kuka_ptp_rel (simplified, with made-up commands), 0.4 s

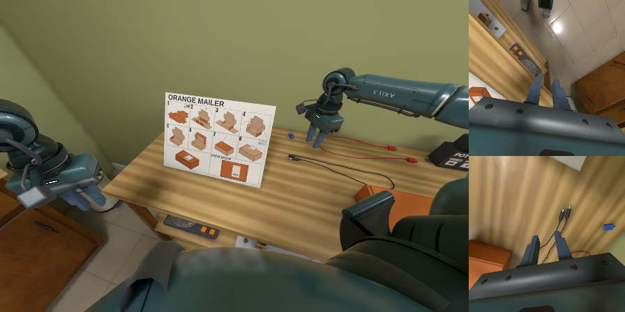R joints 116 79 -119 97 -86 86 -68, 414 -464 147, -1 -1 -100, 100 -9 -1, 30. L joints 112 51 -109 117 -79 83 -117, 401 205 177, 0 1 -100, 0 100 1, 22. Torso joints 475. Base. Head -22 44. Camera 105 -31 507, 67 -27 -70, -37 -93 0

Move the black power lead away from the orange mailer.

R: PTP_REL {A1 -1.43, A2 2.81, A3 -0.12, A4 -3.08, A5 -1.21, A6 -1.03, A7 2.00}
L: PTP_REL {A1 0.04, A2 -0.13, A3 0.03, A4 0.04, A5 0.03, A6 0.03, A7 0.17}
